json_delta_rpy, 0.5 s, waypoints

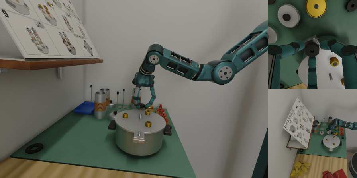R 605 -49 127, -1 0 -100, -49 87 1, 36, tips 0 -27 152, 23 13 152, -22 13 152. Base. Camera 632 569 341, 2 -97 -22, -100 -4 7

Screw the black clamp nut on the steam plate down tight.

{"arm": {"position": {"x": 0.2, "y": -1.3, "z": 0.2}, "rotation": {"roll": -0.2, "pitch": -0.4, "yaw": 41.4}, "grip": 0.19, "thumb": {"thumb_x": 0.0, "thumb_y": 2.2, "thumb_z": 0.0}, "index": {"index_x": -3.6, "index_y": -2.5, "index_z": -0.8}, "middle": {"middle_x": 2.7, "middle_y": -1.6, "middle_z": 1.1}}, "base": {"forward": -0.1, "left": 0.0, "turn_left": 0.0}}
